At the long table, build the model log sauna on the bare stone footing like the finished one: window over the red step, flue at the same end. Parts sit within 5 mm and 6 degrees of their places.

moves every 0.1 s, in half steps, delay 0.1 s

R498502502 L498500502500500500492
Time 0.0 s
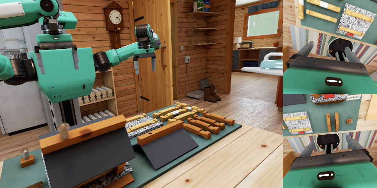C514 R420514412500600499424499436110e334474381 L501533492500600500423500436110e518491581

L507502495
L521506483500500500491
L537510469500502500500
L553514458500502500493
L565518449
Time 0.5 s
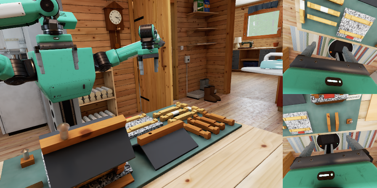C514 R420514412500600499424499436110e334474381 L508534487499600500423500437087e519491579

L573520445500502498492e508490449
L576522443498504498500e508494447
L576524443498502498492e509500445
L575528445498502498500e507500440
L576530443498502498492e506502436
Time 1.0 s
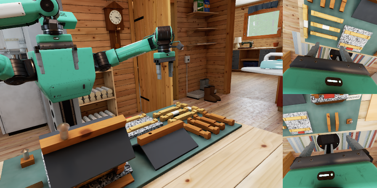C514 R420514412500600499424499436110e334474381 L528540473499600501422500438071e522491566

L574530443e505504432
L574532443500502500492e503510428
L573536447500504500500e502514425
L571542446498504498492e500518425
L569546448e498524423
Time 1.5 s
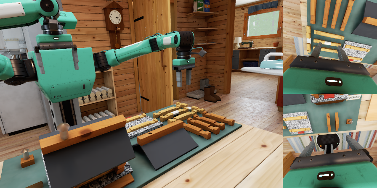C514 R420514412500600499424499436110e334474381 L549549458499600501420500440047e523493548

L567550450498502498492e495526418
L562556451
L558564454498502498500
L549570461
L537574471500502498500
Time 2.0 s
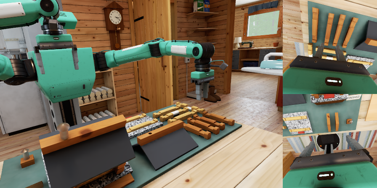C514 R420514412500600499424499436110e334474381 L567564445499600500419500441039e522501528

R498500502 L523566483
L509554491498502500500
L502534498
L500520502
L500508502500500498500
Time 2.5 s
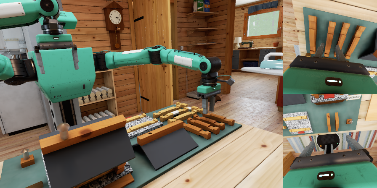C514 R420514412500600499424499436110e334474381 L571578442499600500418500443039e520511518

Le496496487
hold
hold
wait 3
L496500501
L495500503
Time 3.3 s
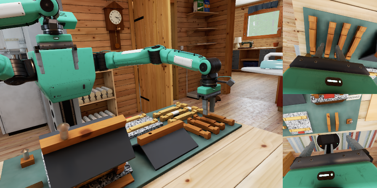C514 R420514412500600499424499436110e334474381 L572578442500600500418500443039e520511518

hold
hold
L498502502
L499518504
L499534506
L499544506
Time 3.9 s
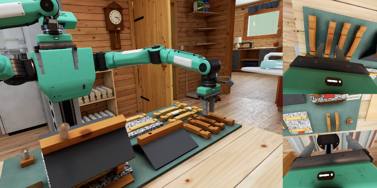C514 R420514412500600499424499436110e334474381 L571580442500600500418500443039e520511518

L499546504
L498538502
L498528502
L498518502
L498510502
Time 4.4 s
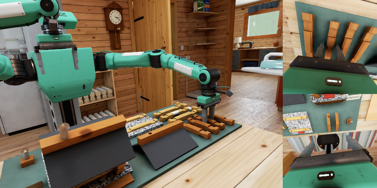C514 R420514412500600499424499436110e334474381 L572590443500600501418500443039e520517518

hold
hold
L498500502500500500461
hold
hold
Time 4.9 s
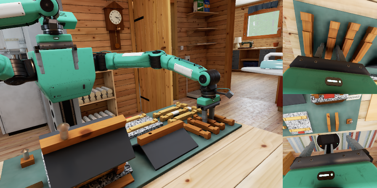C514 R420514412500600499424499436110e334474381 L572591443500600500418500443038e520518518

hold
hold
hold
L498482500
L496462501
L482438501e503460509
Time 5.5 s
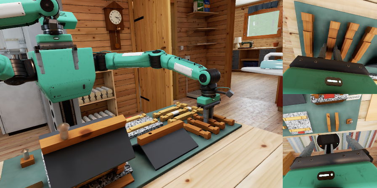C514 R420514412500600499424499436110e334474381 L572589443500600500418500443023e520517518

L465428503
L441430501
L419444499
L405456499
L401468501e502468525
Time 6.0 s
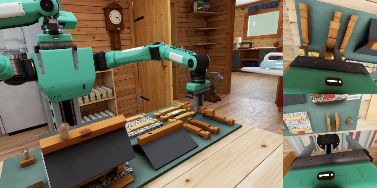C514 R420514412500600499424499436110e334474381 L557572442501600500418501443023e522506526

L397478500e499470516
L397484500
L395488498
L393490497
L393496499e495484493
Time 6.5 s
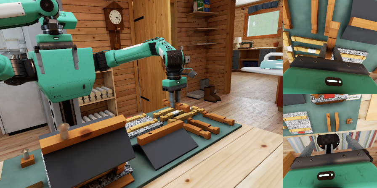C514 R420514412500600499424499436110e334474381 L530567441501600500418501443023e522499532

L395500500e494484487
L395502500e493488481
L393504497e492490474
L395508498500500500500e491492470
L397512500e489494466
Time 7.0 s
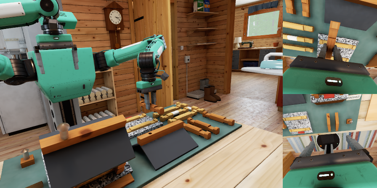C514 R420514412500600499424499436110e334474381 L502567440501600500418501443023e521495529

L397516500e486496459
L397520500e485498455
L405524499e485502455
L417530501e484504457
L441532501e489512466
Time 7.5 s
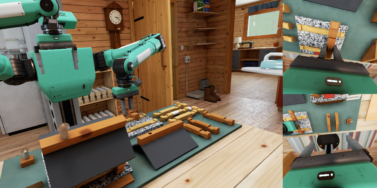C514 R420514412500600499424499436110e334474381 L476572439501600500418501442023e517494518

L465532501e494514477
L484524501
L496514501
L500506502
hold
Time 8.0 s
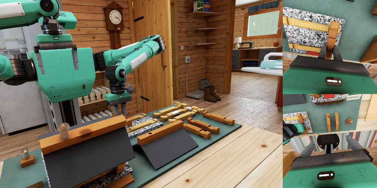C514 R420514412500600499424499436110e334474381 L469578439501600500418501443023e516496513

hold
hold
L500516502
L502532502
L502536502
L500528502
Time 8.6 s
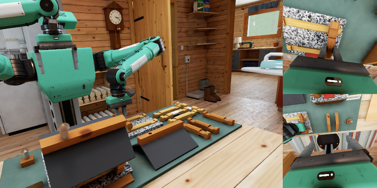C514 R420514412500600499424499436110e334474381 L469582439501600501418501443023e516498512

L500522502
L500518502
L500512502
L500510502500500500523
hold
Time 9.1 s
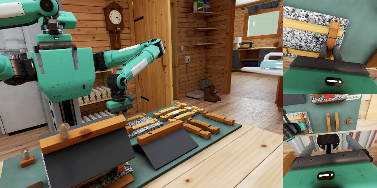C514 R420514412500600499424499436110e334474381 L469587439501600500418501443023e516501511

L500504502
hold
hold
hold
L498482502
L502462500
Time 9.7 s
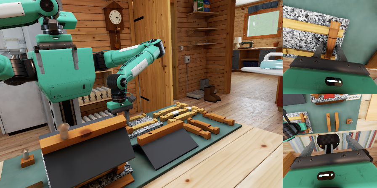C514 R420514412500600499424499436110e334474381 L470587439501600501418501443046e516502511

L521446497e503470519
L546442493e506470527
L569450489e509480532
L587462485e511492532
L596472483e510500526
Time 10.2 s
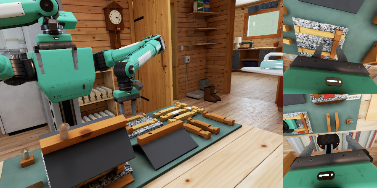C514 R420514412500600499424499436110e334474381 L481574437501600500418501443046e517496517

L600478483e507500519
L600482483e504502511
L602486484e503504507
L600490481
L600494481
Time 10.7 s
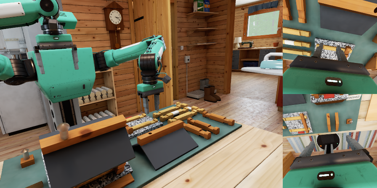C514 R420514412500600499424499436110e334474381 L508568433500600501418500443046e519496522

L600500483
L600504483
L598510483e493518468
L596518481e488518460
L588528483e488530458
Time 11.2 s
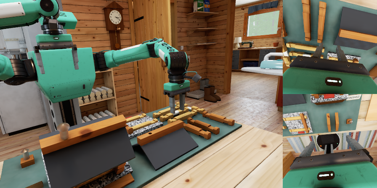C514 R420514412500600499424499436110e334474381 L536569428500600501418500443046e519501519

L575538487e488536460
L548542491
L523538496
L506528499
L500516500
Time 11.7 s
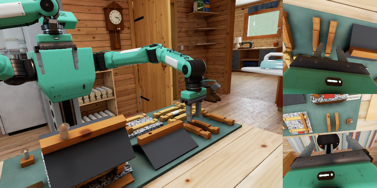C514 R420514412500600499424499436110e334474381 L550578426500600501418500443046e517508511

hold
hold
hold
L498518502500498500500
L498536500
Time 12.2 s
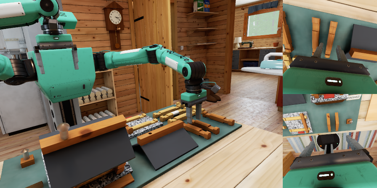C514 R420514412500600499424499436110e334474381 L550580426500600500418501442046e517509511

L498550500
L498548500
L498540502
L498528502500500500500
L498520502
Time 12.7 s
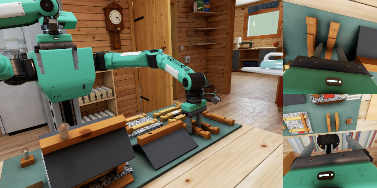C514 R420514412500600499424499436110e334474381 L550591425500600501419501442046e517516509

L498510502
hold
hold
L500500502500500500460
L500500500500500500460
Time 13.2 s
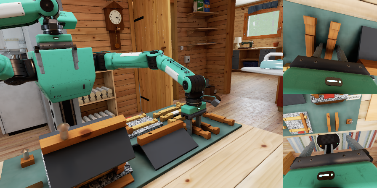C514 R420514412500600499424499436110e334474381 L550593426500600501419501442046e516517509

L498502500500500500461
hold
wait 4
Re506500501 L498482502e497484495
L495460503
L484436512
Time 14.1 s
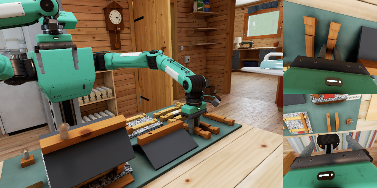C514 R420514412500600499424499436110e334474381 L550592425500600501419501442023e516516509

L468430523
L447434538
L427448549e519454562
L418464556e516460563
L414478559e513468561
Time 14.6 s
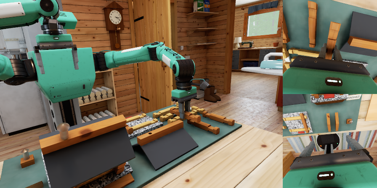C514 R420514412500600499424499436110e334474381 L539576432501600501419501442023e520504521

L411490561
L409496563
L407504562
L409510561e506494539
L416518556e504496529
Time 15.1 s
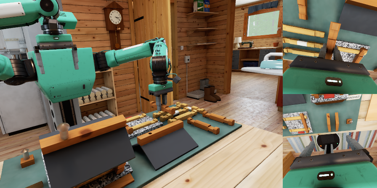C514 R420514412500600499424499436110e334474381 L515573448501600500419501442023e523499537

L427522549e503498523
L445528538e502510511
L466528523e503508507
L482524511500502500500e502506500
L493514505
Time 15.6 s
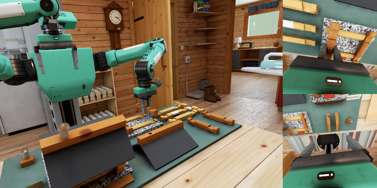C514 R420514412500600499424499436110e334474381 L499578459500600501419501442023e524499543

L498506502500500500500
hold
hold
L498516500
L498532500
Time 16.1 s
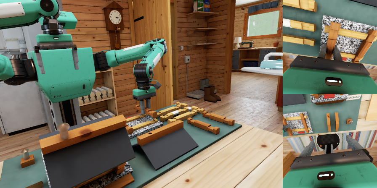C514 R420514412500600499424499436110e334474381 L498580459500600501418501442023e524500543

L498534500
L498528502498500500500
L498522502
L498518502
L500512502
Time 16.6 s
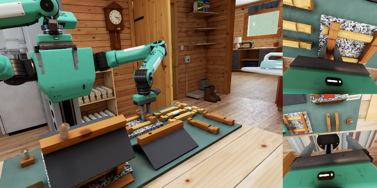C514 R420514412500600499424499436110e334474381 L498587459500600500418500442023e525504542

L498510502500500500523
L498510502
hold
hold
hold
hold
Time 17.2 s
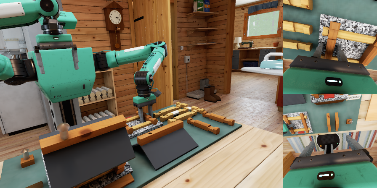C514 R420514412500600499424499436110e334474381 L498589459500600500418500442046e525505541

L500482500
L502462502
L514444512e498470524
L533438523
L557450537
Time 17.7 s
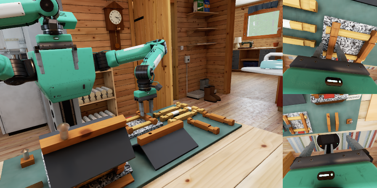C514 R420514412500600499424499436110e334474381 L500580460500600500418500442046e525501544

L577466549
L587480554
L588486556e497506568
L588492558e495504560
L588494558e494508554
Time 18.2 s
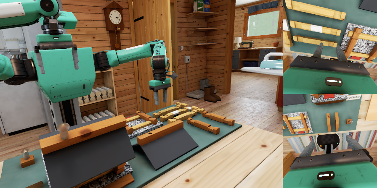C514 R420513412500600499424499436110e334474381 L521573474500600500418500443046e524501563

L588500556e493510547
L590502557
L588504556
L586508556
L581516551
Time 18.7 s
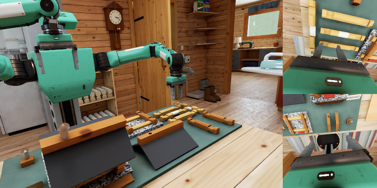C514 R420514412500600499424499436110e334474382 L545573490499600500418499443046e522504577

L572520546e498504510
L553524535502498498500e499502504
L531526521
L513522510
L502512502
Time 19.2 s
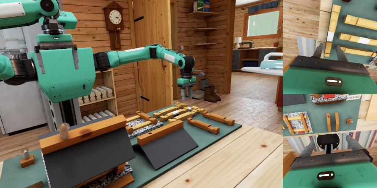C514 R420514412500600499424499436110e334474381 L560579500499600501419500442046e521507581

hold
L496502499
hold
hold
L498518498500502500500
L496536497
